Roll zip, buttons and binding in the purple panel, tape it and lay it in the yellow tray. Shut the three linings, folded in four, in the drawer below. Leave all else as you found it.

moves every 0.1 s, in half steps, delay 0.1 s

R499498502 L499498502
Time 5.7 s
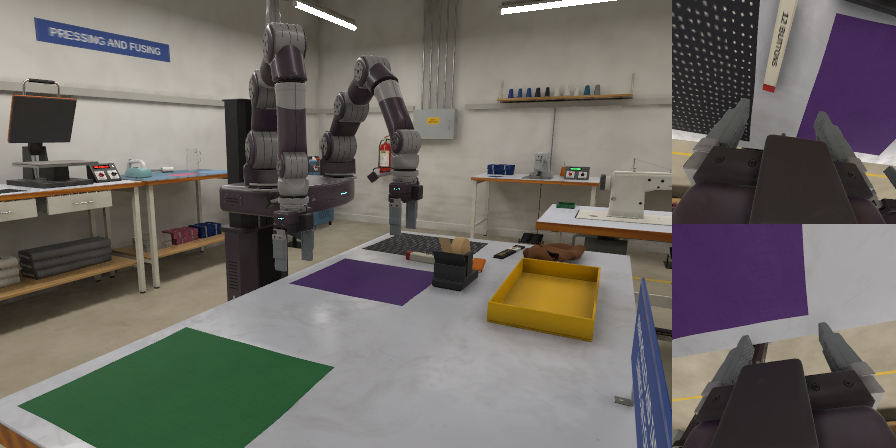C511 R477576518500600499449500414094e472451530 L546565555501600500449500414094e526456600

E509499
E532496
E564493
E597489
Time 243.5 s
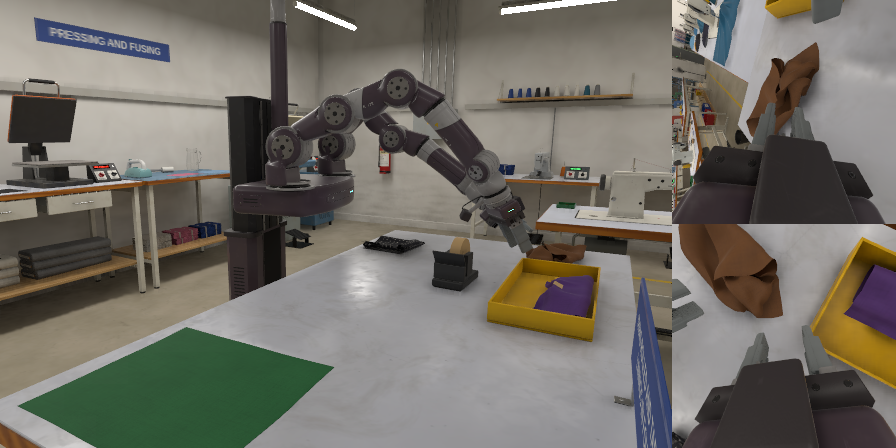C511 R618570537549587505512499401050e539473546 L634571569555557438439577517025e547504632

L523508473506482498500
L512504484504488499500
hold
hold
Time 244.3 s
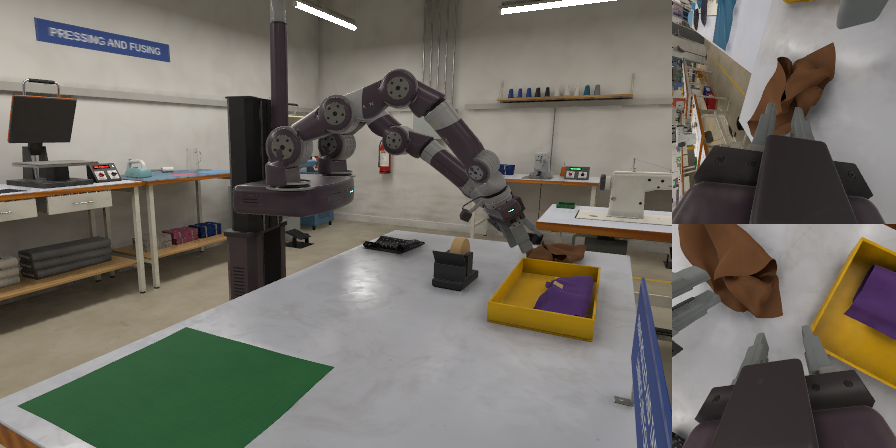C511 R618570537549587505512499401050e539473546 L638572564561558447438577513025e550505625

L512504497
L527510492
L533512491
L531510491500500500500
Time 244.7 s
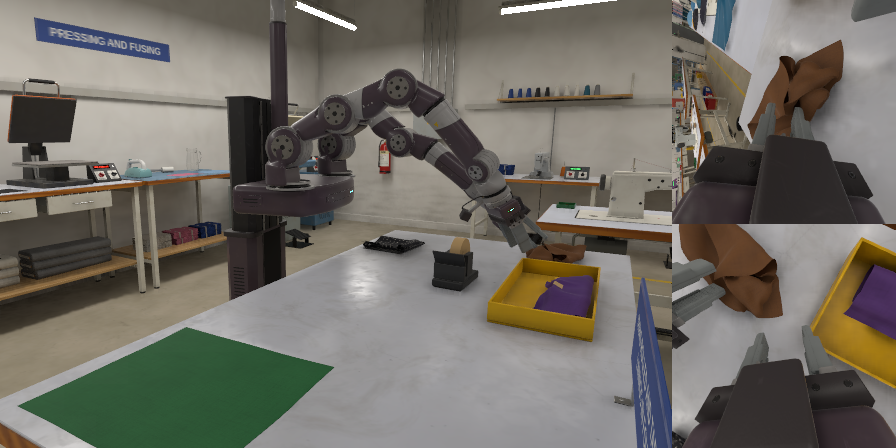C511 R618570537549587505512499401050e539473546 L642574563561558447438577513025e553506624

L517504495
hold
L499496502
L499496502500500500475
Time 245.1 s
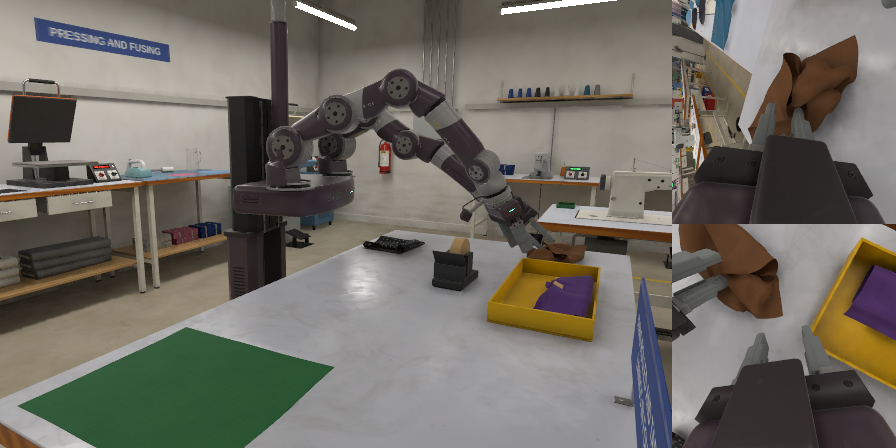C511 R618570537549587505512499401050e539473546 L646575562561559447438577513025e557508622

L498498501
hold
hold
hold
hold
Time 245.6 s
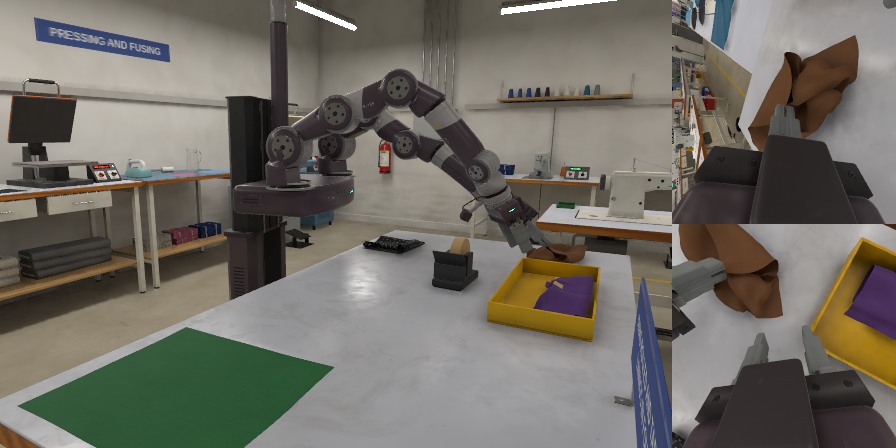C511 R618570537549587505512499401050e539473546 L646575562561559447437577513002e557508622

hold
R485482506502496493500 L497472505502500499500
R474464510506494484500 L494448508504500499500
R465454510505492480500e484478494 L491438511506500498500e493450504
R463452509505492480500 L493436510
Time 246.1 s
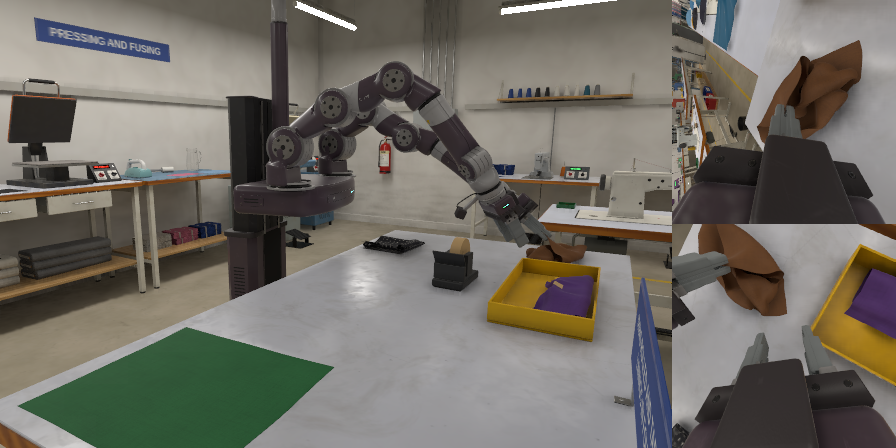C511 R615565539555583509515501401050e536469546 L646569563561559448438577515002e556502623

R462452511506492477500 L495436510506500498500
R461452515505490476500 L495434512506500498500
R457454518505488476500 L493432510506500498500
R454454521505490476500 L489428512506502498500
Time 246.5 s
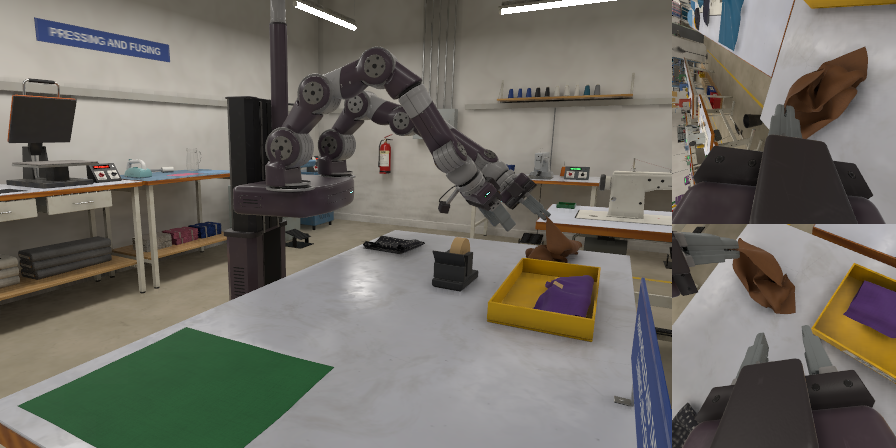C511 R607555541568572516522501402050e526461546 L645555565562560450439577518002e554490624

R451460526506490477500 L487426514506502498500
R452466530506490477500 L486426516506500498500
R454470530506490477500 L482426518506500498500
R456472529505490480500 L480426516506500498500
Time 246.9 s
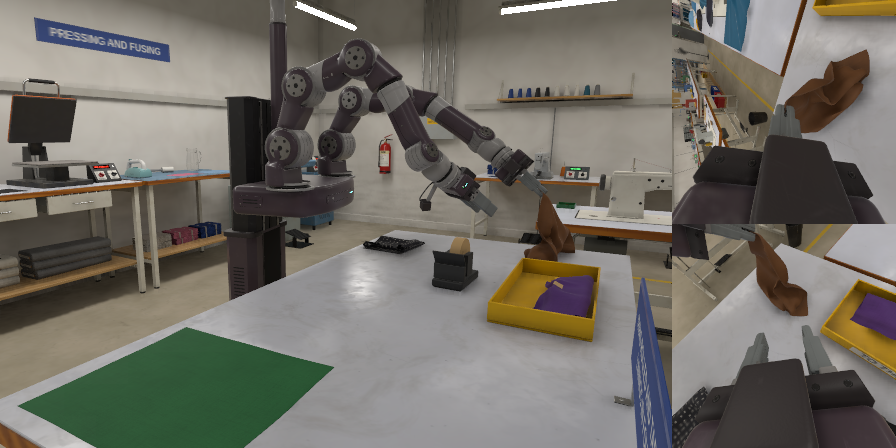C511 R596547546578558524529501404050e515456546 L642539567563561452441578521002e552474625

R458472527505490480500 L478426519508500498500
R461476524505490482500e468504503 L476426519508500498500
R476486517e480504502 L476428517506502498500e489456505
R492494509501498498500 L474430518506502498500
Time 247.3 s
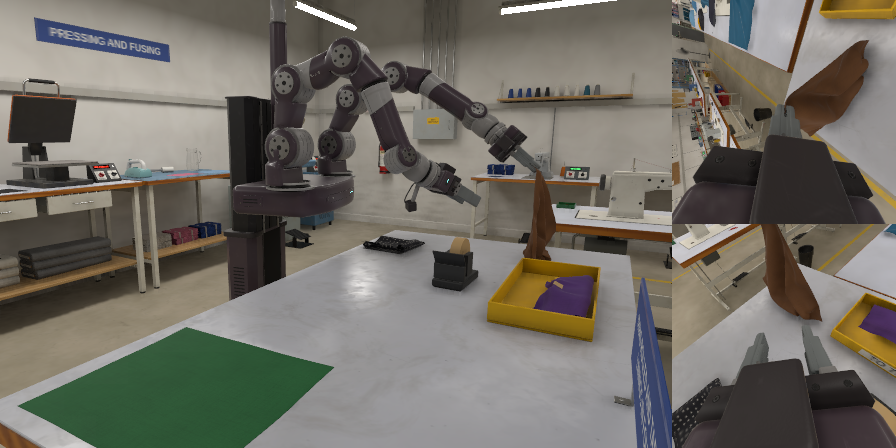C511 R588542551583547531535499406050e508455547 L638522571564562455442578525002e547457627

L475432522506500498500
L476434519506500498500
L478438517506500498500
L477438515506500498500
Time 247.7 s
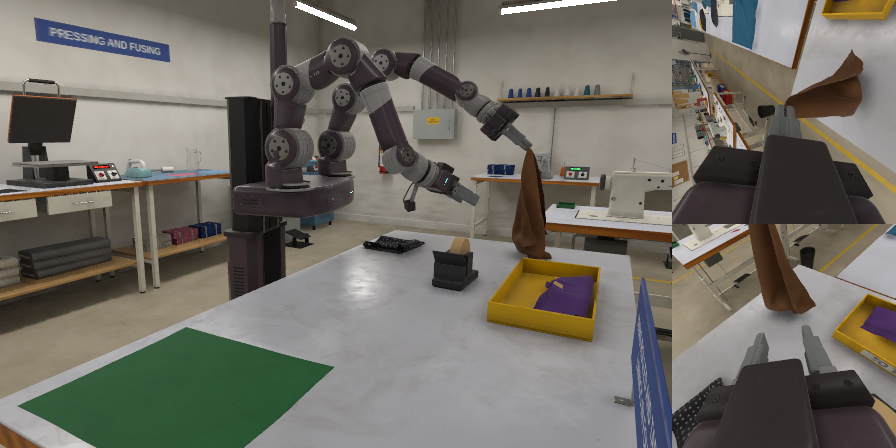C511 R588542552583546531535499406050e507455547 L633508575565563457443577529002e539447631

L477438515506500498500
L479440514506502498500
R498498501 L479444514504502499500
L481450514504500499500
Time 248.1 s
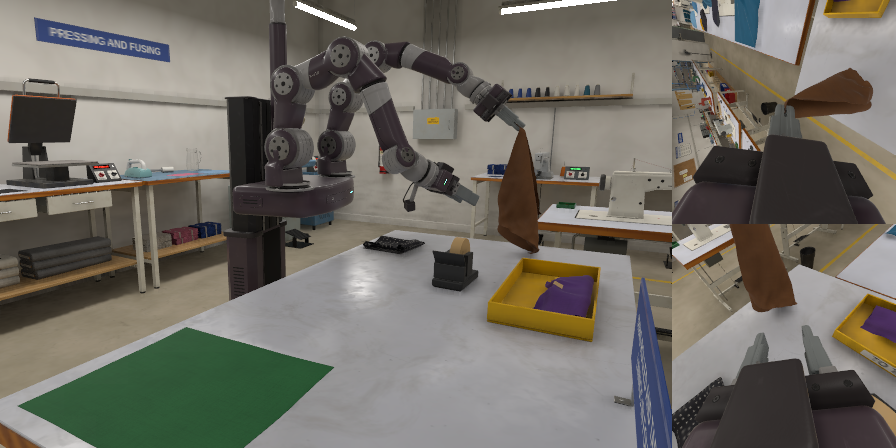C511 R588542552583546531535499406050e507455547 L628495578565564460445577532002e532441635

L488468508
hold
hold
hold
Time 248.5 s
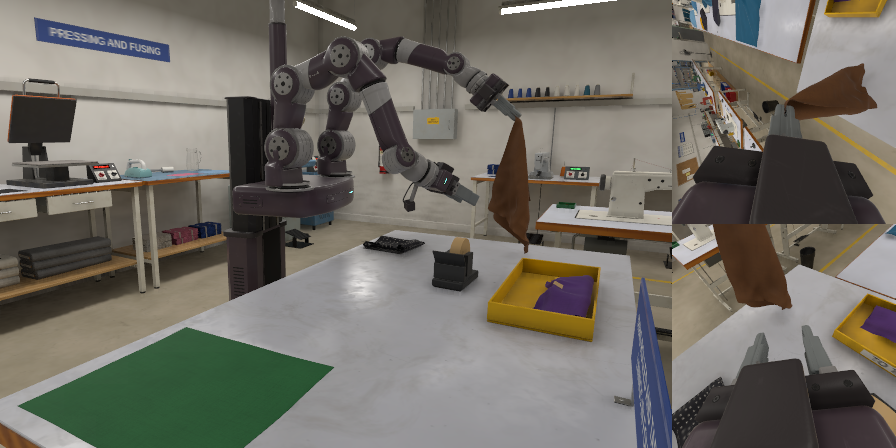C511 R588542552583546531535499406050e507455547 L626489579566564461445576533002e529438637

L499498502
hold
hold
hold
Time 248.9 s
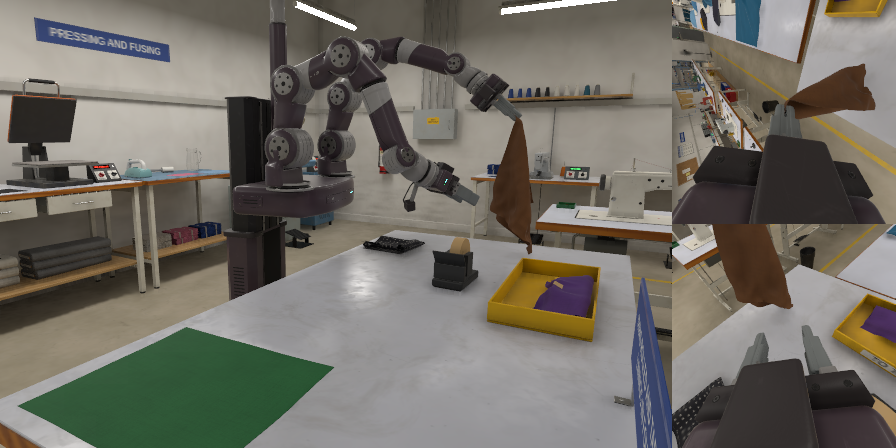C511 R588542552583546531535499406050e507455547 L627489580566564461445577533002e529438637

hold
hold
hold
hold
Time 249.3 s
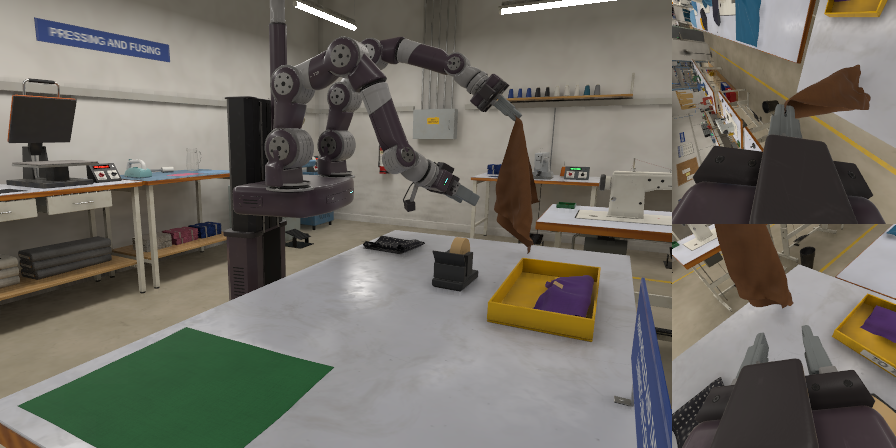C511 R588542552583546531535499406050e507455547 L627489580566564461445577533002e529438637

hold
hold
hold
hold
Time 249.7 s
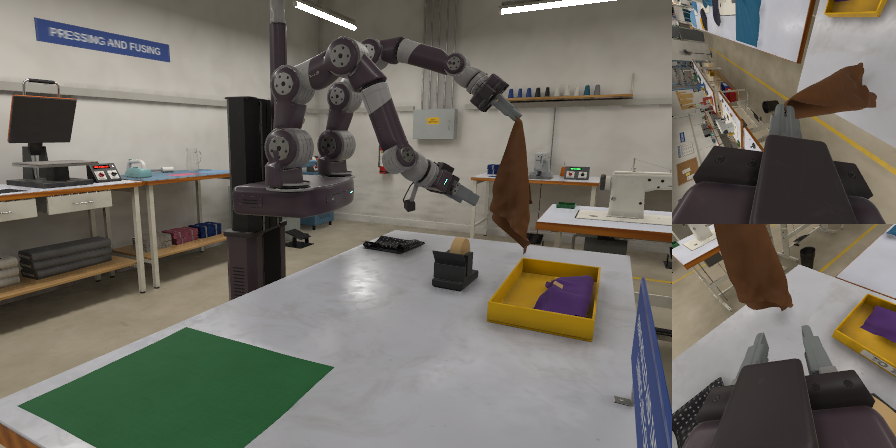C511 R588542552583546531535499406050e507455547 L627489580566564461445577533002e529438637

hold
hold
hold
hold
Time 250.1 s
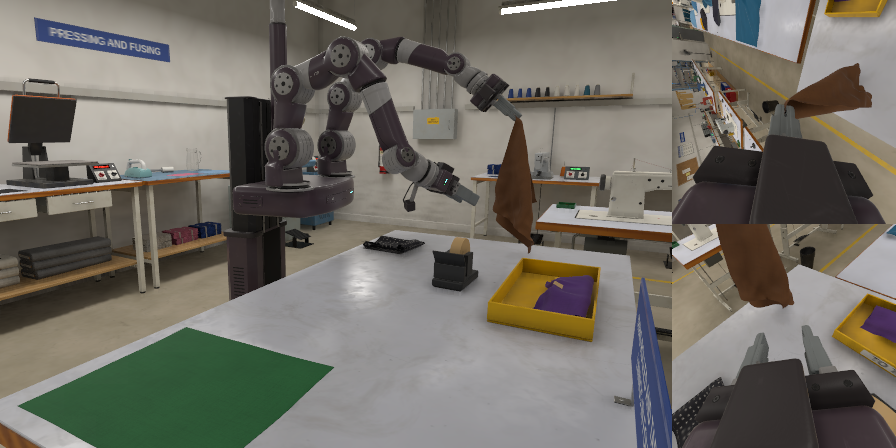C511 R588542552583546531535499406050e507455547 L627489580566564461445577533002e529438637

hold
hold
hold
hold
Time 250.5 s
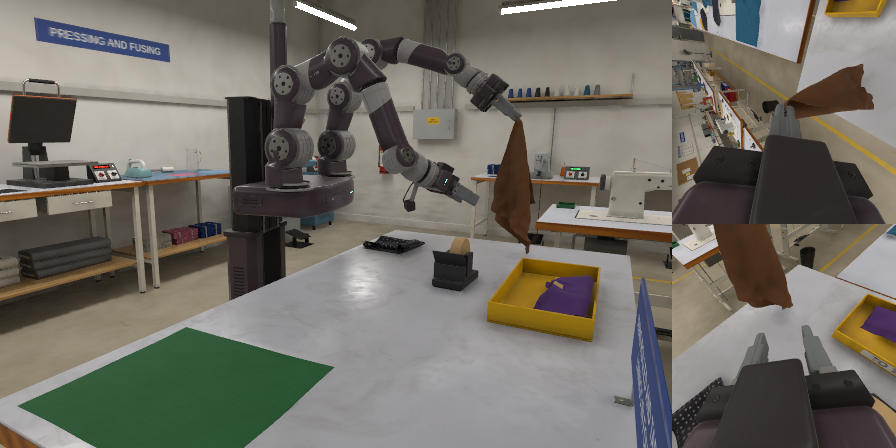C511 R588542552583546531535499406050e507455547 L627489580566564461445577533002e529438637

hold
hold
hold
hold
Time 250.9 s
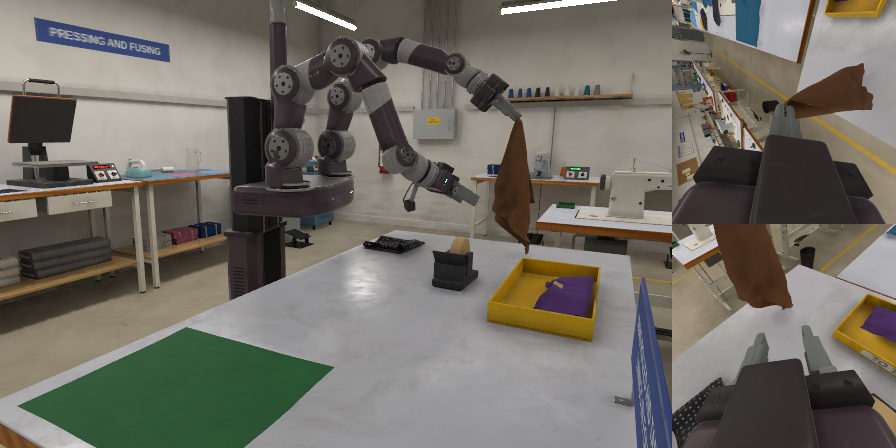C511 R588542552583546531535499406050e507455547 L627489580566564461445577533002e529438637

hold
hold
hold
hold
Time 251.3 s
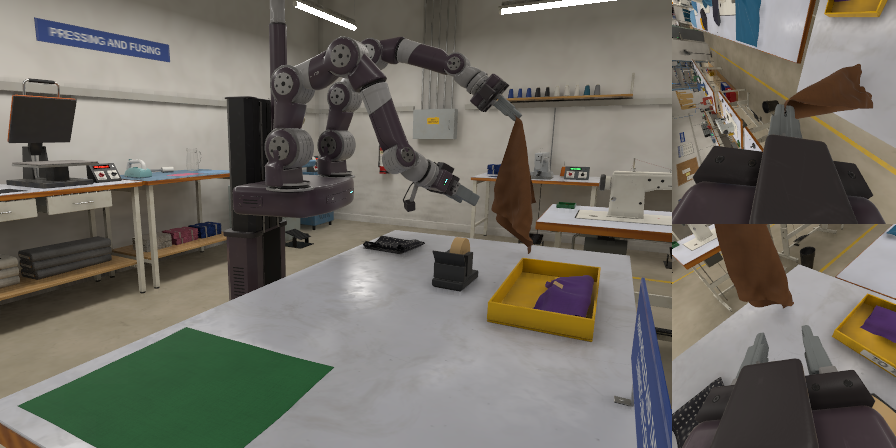C511 R588542552583546531535499406050e507455547 L627489580566564461445577533002e529438637

hold
hold
hold
hold
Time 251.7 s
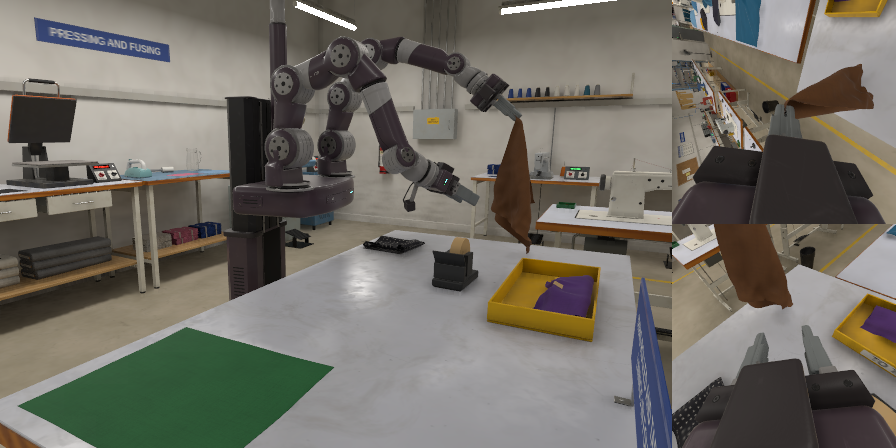C511 R588542552583546531535499406050e507455547 L627489580566564461445577533002e529438637

hold
hold
R498500501500500500490 L496498501495492504500
R499502502 L494498502490484507500
R499502502e496510501 L494498500486480510500e499498498
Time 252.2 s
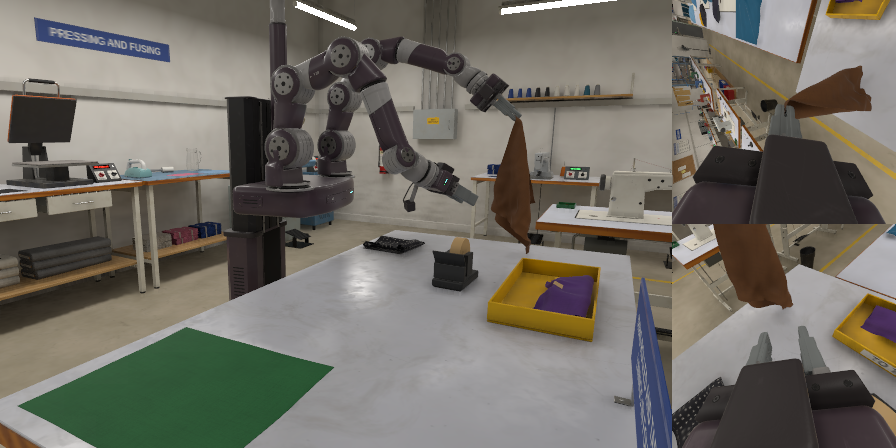C511 R588542552583547531535500406040e507455547 L626489580566565462442576528002e529438637

R499502502e496510501 L494498500486478510500
R496502501e496510501 L494500502486478510500e501500496
R498502501e498508501 L494500502486478510500
R499504502e498510501 L494500502485476513500e501500498
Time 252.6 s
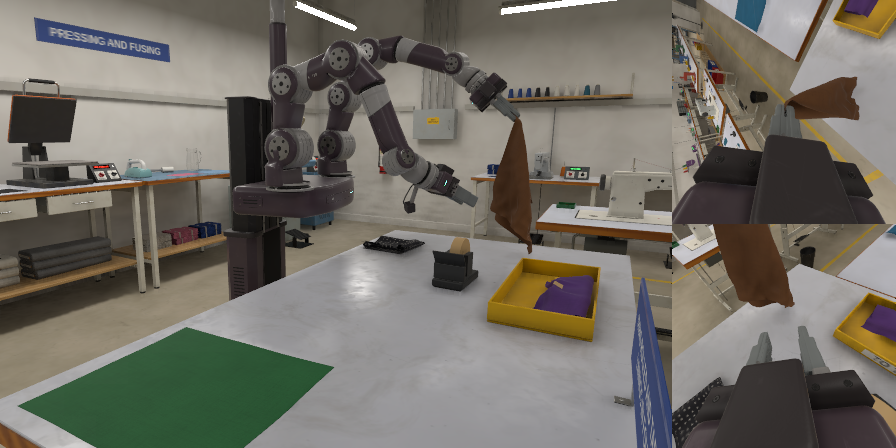C511 R588543552583546531535500406040e507457548 L626490579567566465433573510002e528438636

R499504502e498508501 L494500500485476513500
R499502502e496510501 L492500500485476513500e501500496
R499504502e496510501 L492498500483474513500e501502496
Re498510501 L492498500483474513500e501502496
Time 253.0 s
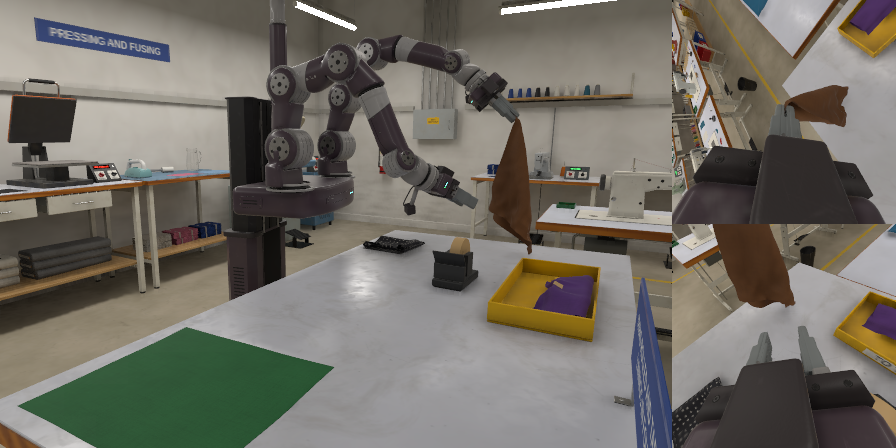C511 R588544552583546531535499406040e506458548 L625490579566568470426567489002e528438635

R499504502 L492500502483474513500e503504495
R499502502 L494500502483472513500
R499504502 L494500500483472513500
R499504502 L492500500482474511500
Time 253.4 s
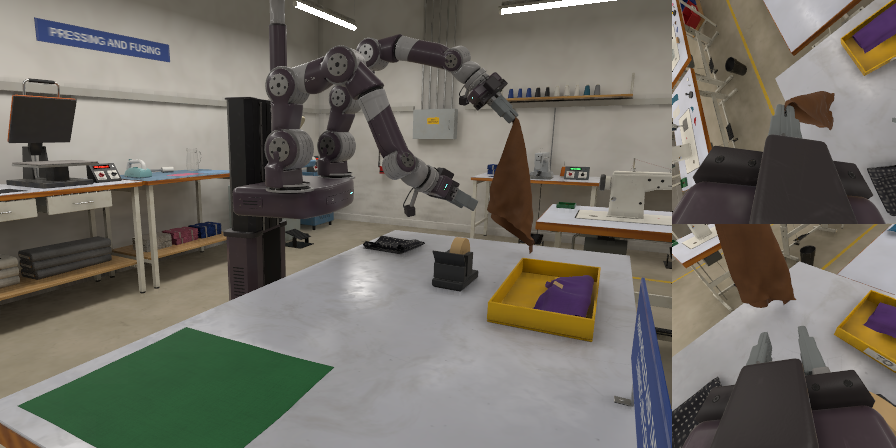C511 R588545553583546531535499406040e506460548 L623490579565572474425556465002e529439634

R499504502 L492500500482474511500
R499502502 L492498500483476513500
R499502502 L492498500483476513500
R499504502 L492500500485476513500
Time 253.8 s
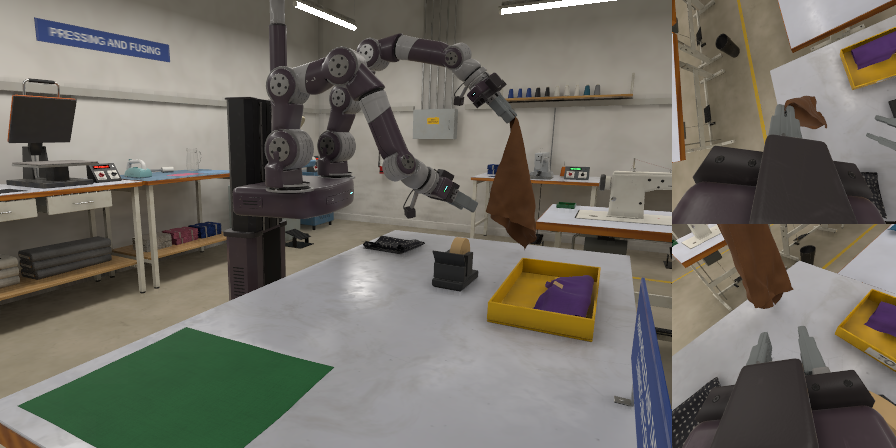C511 R588546553583546531535500406040e506461548 L622490579563574477429543444002e529439633

R499504502e496510501 L492500500486478510500e503500495
R498502501e492512502 L494500500486478510500e505502496
R496502501e496510501 L494500500486478510500e505500496
R499502502 L494498500486480510500
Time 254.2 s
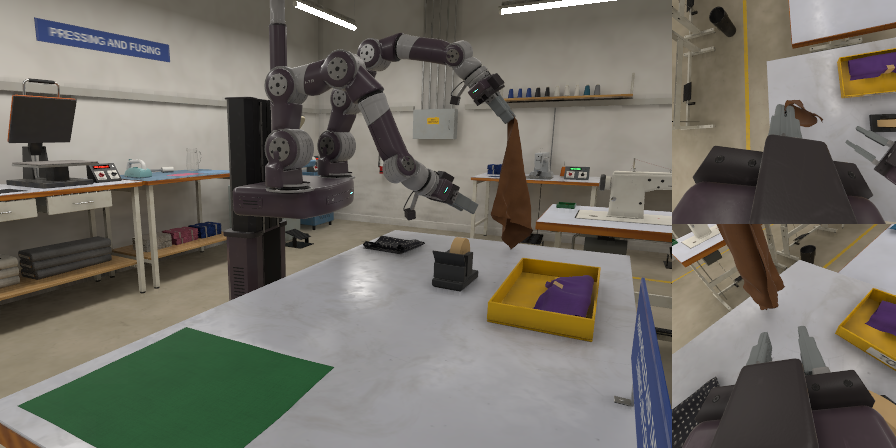C511 R588547553583546531535500406040e505462549 L621491579560577480437530428002e530439632

R501502502 L494500500486482510500
L494500502491488507500
L497498503
hold
